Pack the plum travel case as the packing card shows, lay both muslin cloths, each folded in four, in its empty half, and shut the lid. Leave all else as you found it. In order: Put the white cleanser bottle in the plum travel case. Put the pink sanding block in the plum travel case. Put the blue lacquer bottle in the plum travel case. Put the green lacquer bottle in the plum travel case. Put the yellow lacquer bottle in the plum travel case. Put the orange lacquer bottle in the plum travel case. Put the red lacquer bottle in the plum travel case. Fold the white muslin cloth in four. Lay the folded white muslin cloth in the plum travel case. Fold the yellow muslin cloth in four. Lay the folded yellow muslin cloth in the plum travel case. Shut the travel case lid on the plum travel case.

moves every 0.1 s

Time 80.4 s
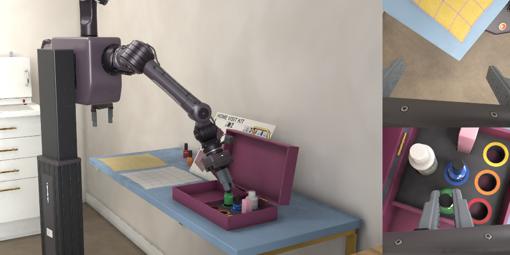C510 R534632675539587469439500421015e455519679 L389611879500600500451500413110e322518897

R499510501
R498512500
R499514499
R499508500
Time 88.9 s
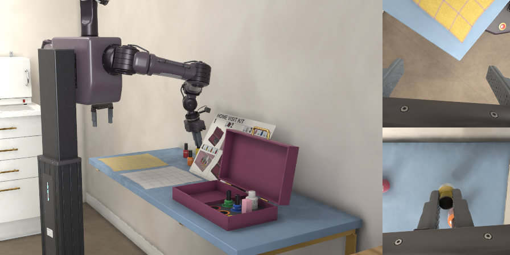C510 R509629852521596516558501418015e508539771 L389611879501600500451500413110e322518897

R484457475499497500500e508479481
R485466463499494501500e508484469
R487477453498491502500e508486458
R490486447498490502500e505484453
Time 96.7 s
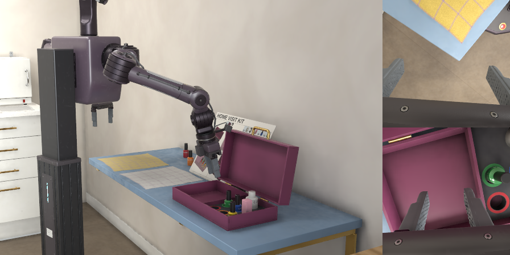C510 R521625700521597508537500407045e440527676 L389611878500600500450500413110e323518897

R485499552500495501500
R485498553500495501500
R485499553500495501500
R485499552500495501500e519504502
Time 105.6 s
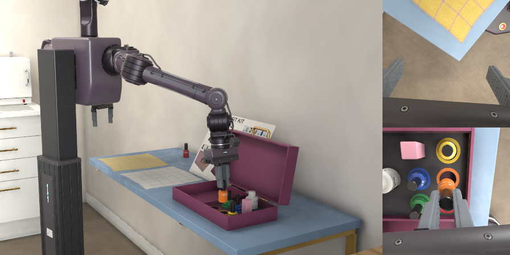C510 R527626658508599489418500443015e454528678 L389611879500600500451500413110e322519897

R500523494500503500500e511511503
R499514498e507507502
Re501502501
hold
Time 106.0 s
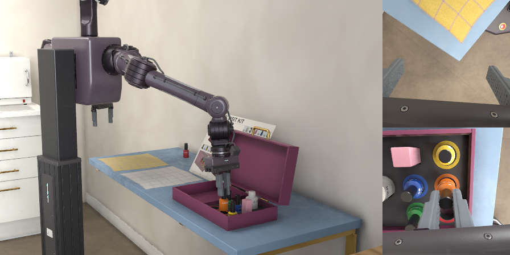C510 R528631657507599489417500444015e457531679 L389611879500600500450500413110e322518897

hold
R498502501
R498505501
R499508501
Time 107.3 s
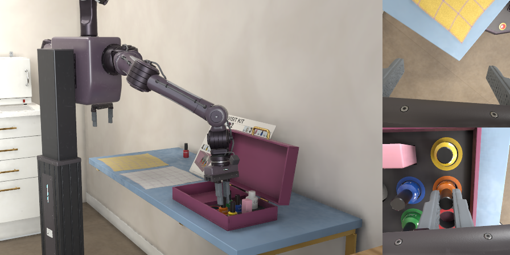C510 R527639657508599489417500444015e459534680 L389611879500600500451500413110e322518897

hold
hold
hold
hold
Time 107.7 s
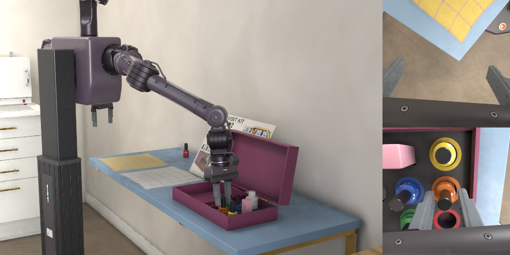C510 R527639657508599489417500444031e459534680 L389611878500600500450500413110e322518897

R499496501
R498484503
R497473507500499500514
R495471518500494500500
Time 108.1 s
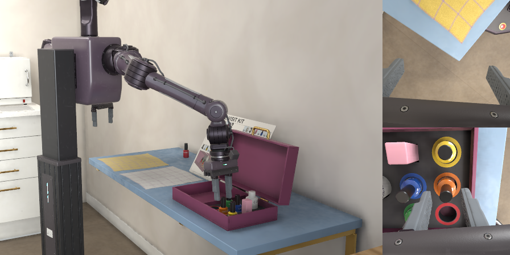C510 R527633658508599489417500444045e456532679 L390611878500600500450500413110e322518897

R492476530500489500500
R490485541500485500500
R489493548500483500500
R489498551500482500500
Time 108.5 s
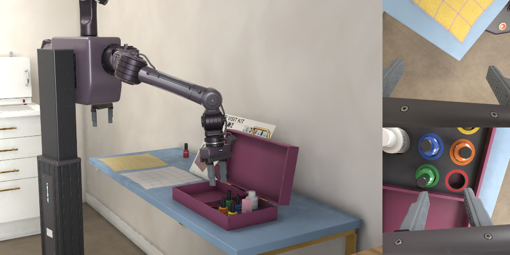C510 R523626675510599490431500427045e449528677 L389611879500600500451500413110e322518897

R488499551500482500500e493500499
R488499552500482500500e496501499
R488499552500482500500e502499500
R487499551501482500500e505499501
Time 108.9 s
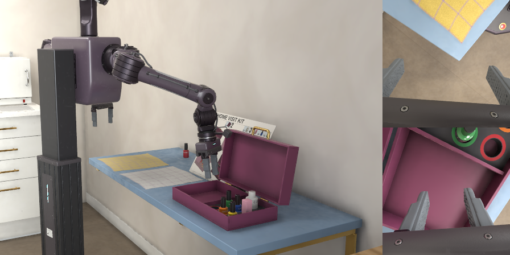C510 R518626698512599493454499411045e448527677 L389611879500600500451500413110e322518897

R487498552501481500500e508501502
R488498552500481500500e515500503
R488498552500482500500e519502504
R488499552500482500500
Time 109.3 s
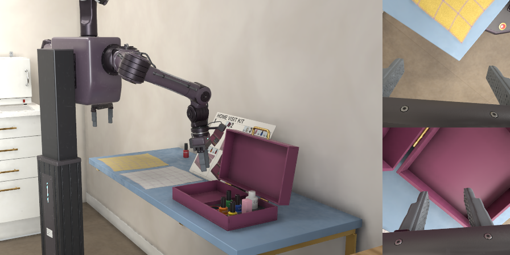C510 R513626721514599497481499402045e453528678 L389611879500600500451500413110e322518897

R488498552501482500500
R487499551501482500500
R487499552500482500500
R488499552500482500500e542503519
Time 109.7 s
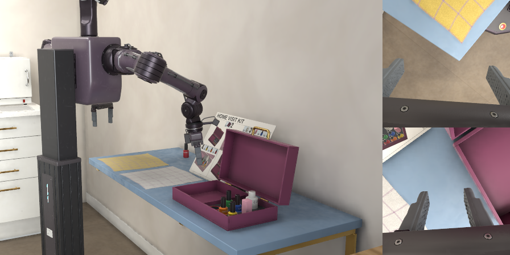C510 R508625744514599501509499400045e468527683 L389611879500600500451500413110e322518897

R488498551500482500500
R488498551500482500500
R487499552500482501500
R487499552501482500500
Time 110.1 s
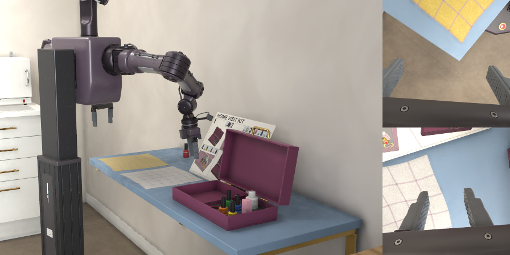C510 R503625767513599504536499407045e488527697 L389611879500600500451500413110e322518897

R488498552501482500500
R488498551500482500500
R489498552500482500500
R490498552500482500500e527495557
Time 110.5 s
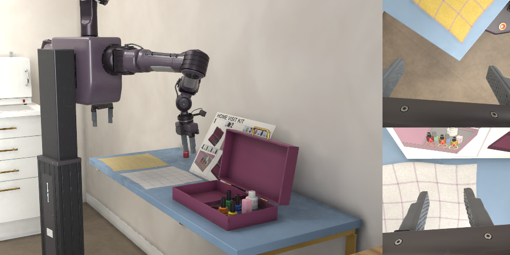C510 R498625790512599507560499420045e504526719 L389611879500600500451500413110e322518897

R491498552501483500500e521494557 Le501498501
R491499552501487500500
R492498551500493500500
R493497553
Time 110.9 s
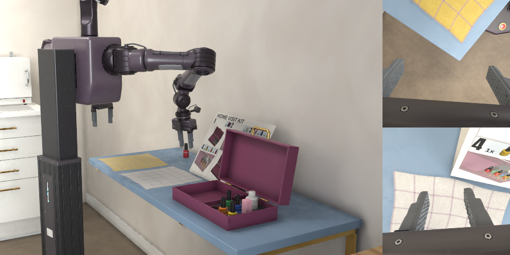C510 R495624811510599510574499432045e511525744 L389611879500600500451500413110e322518897

R495499553501502500500
R496499553501504500500e497500554
R496498553500504500500
R497497552500504500500
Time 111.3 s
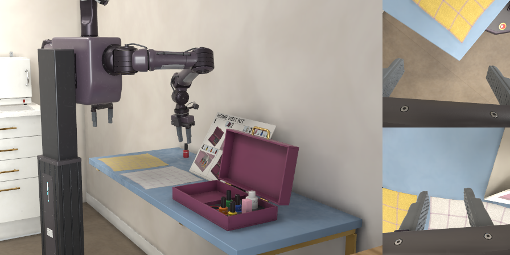C510 R493624838510599509571499430045e510525768 L389611879500600500451500413110e322518897

R498498552501504500500
R499499552501503500500
R498499552501503500500
R498500552501504500500e472504547
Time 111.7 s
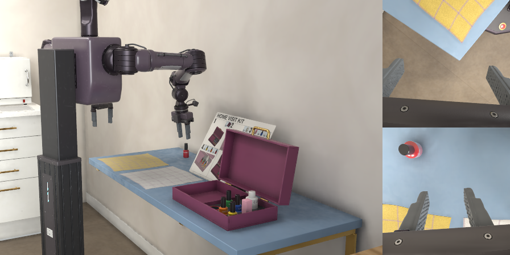C510 R492624862510599509567500426045e502528789 L389611879501600500451500413110e322518897

R499503549501504499500e468505545
R501510537
R501516523
R502511510
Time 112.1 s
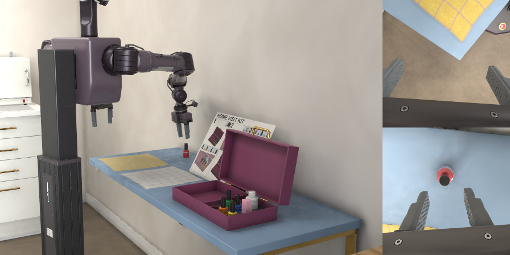C510 R491627878511599509565499424045e490531804 L389611879501600500451500413110e322518897

hold
hold
R501499497500500500500
hold
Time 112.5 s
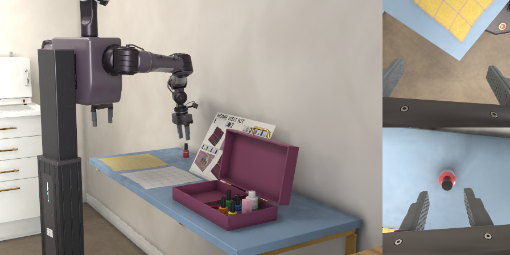C510 R492629880511599509565500424045e489532805 L389611879501600500450500413110e322518897

hold
hold
hold
hold
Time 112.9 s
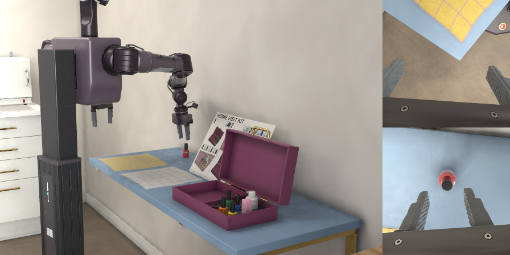C510 R492629880511599509565500424045e489532805 L389611879501600500451500413110e322518897

R501500497
R501500497
hold
hold
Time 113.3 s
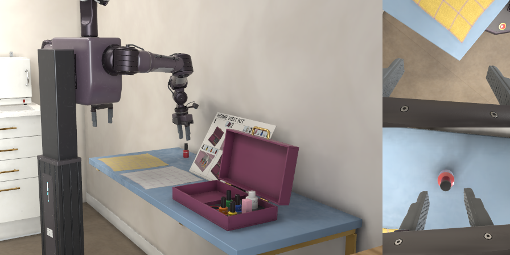C510 R492629880511599509565500424045e489532805 L389611879501600500450500413110e322518897

R502506499
R503514501
R503517501
R502517501
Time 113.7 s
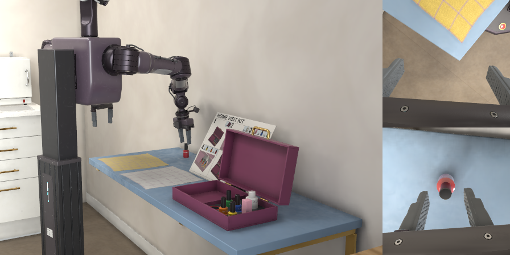C510 R493635880511599509565499424045e487536806 L389611879501600500451500413110e322518897

R502515501
R502514499
R501508499
hold
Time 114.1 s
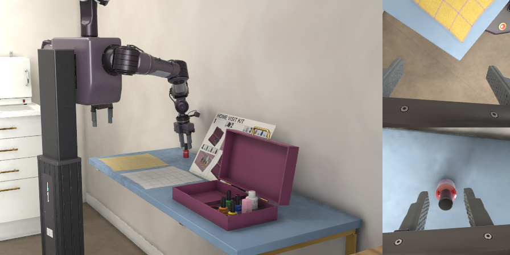C510 R494641881511599509565500424045e484540808 L389611879501600500451500413110e322518897

hold
R500498498500500501460
R500498498500500501460
R499499498500500500460
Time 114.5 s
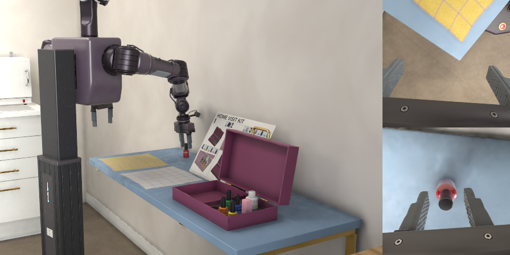C510 R494640881510599509565500424045e484540808 L389611879501600500451500413110e322518897

hold
hold
R500499498501500500470
hold
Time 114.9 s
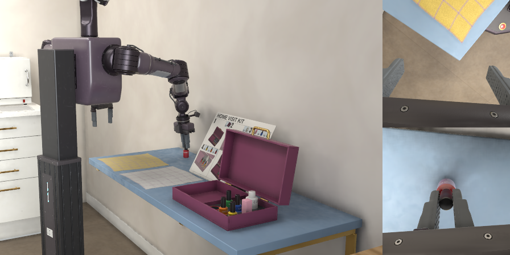C510 R494640881510599509565500424016e485540807 L389611879501600500451500413110e322518897

R500499498500500500500
hold
hold
hold
hold
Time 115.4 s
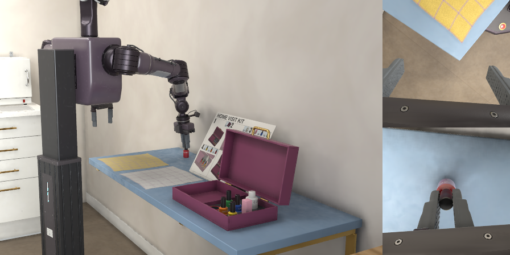C510 R494640881511599509565500424015e484540807 L389611879501600500451500413110e322518897

R500484496500501500500
R499470492500503500500e512481492
R498464478e524476480
R495468462e532479467
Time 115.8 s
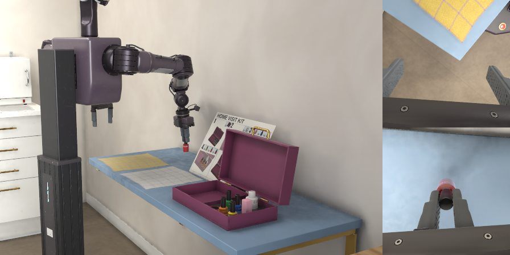C510 R494630877511599509563500422015e491533802 L389611879501600500451500413110e322518897

R494479451500499500500e532485461
R493491446500497500500e528493458
R493496444500496501500e524496457
R492499444499497501500e520495458
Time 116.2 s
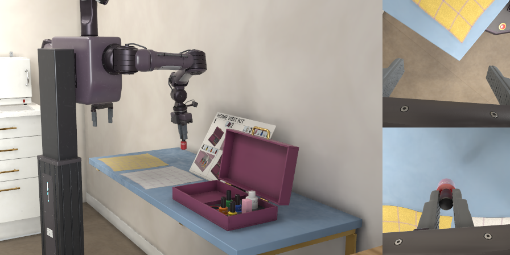C510 R491624855511599510566500424015e505528783 L389611879501600500450500413110e322518897

R493499445499497500500
R494498444500496500500
R495498444500497500500
R496499443500497500500
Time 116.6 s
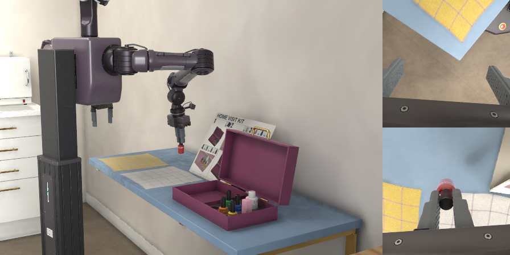C510 R489624834510599510569500427015e511526762 L389611879501600500451500413110e322519897

R498498443499496500500e504497449
R500498444e500495448
R502498446500504500500e494497446
R504498447500512500500e490500445
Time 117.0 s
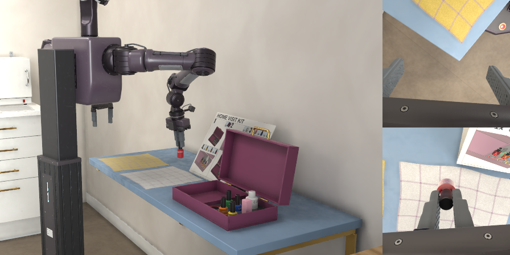C510 R488623806510599510570500428015e511525738 L389611879501600500451500413110e322518897

R505498446500516501500
R507499446500518501500
R509498447499519500500
R510498448499519500500
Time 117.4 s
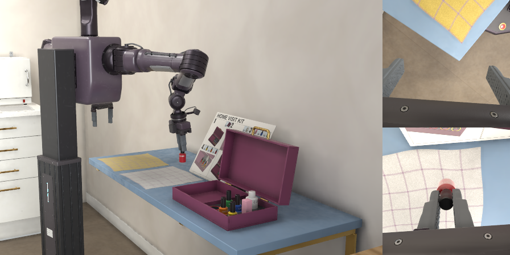C510 R492622783512599507548501412015e500526711 L389611879501600500451500413110e322518897

R511498448500518500500
R512498448500518499500e449506450
R513497448499519499500e449507458
R513497448500519500500e447502466
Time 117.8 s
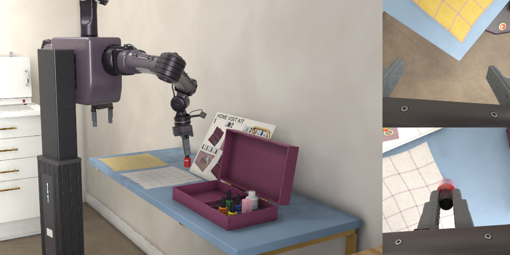C510 R497622763513599504526501403015e478528689 L389611879500600500450500413110e322518897

R513498448500518500500e449498473
R512498447499518500500e453500481
R512498448499519500500e457502484
R513498448500519500500
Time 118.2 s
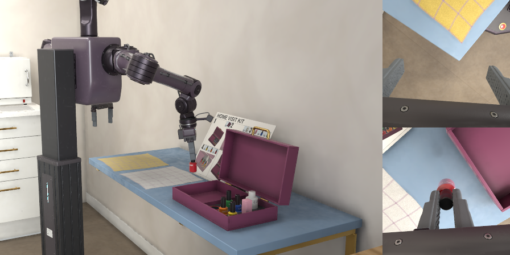C510 R503621737514599499494500400015e456528679 L389611879501600500451500413110e322518897

R512498448500518500500
R512497448499518500500
R512497449499519500500
R512498449500519499500e486490499
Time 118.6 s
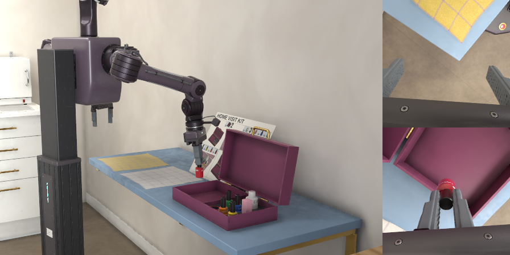C510 R508620717513599496469500405015e445526677 L389611879500600500451500413110e322518897

R512498448500518499500
R512497448500518500500
R512497449500519500500
R511498450499518500500
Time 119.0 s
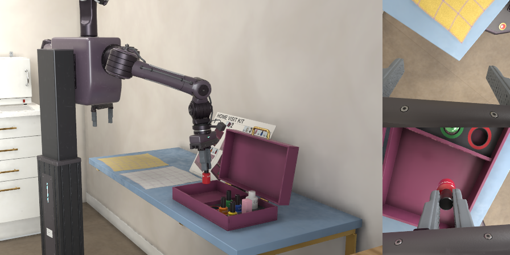C510 R514619694511599493444500417015e442523676 L389611879500600500451500413110e322518897

R511500452499518500500e505504500
R510503456500518499500
R507511464500515499500
R505518474499510500500e512511502
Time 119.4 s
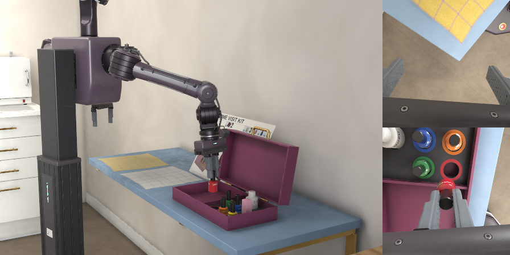C510 R519622673509599490422500437015e445525677 L389611878500600500450500413110e322518897

R503522485499506500500e510514502 Le500501500
R501524494e509512502
R499515498
hold
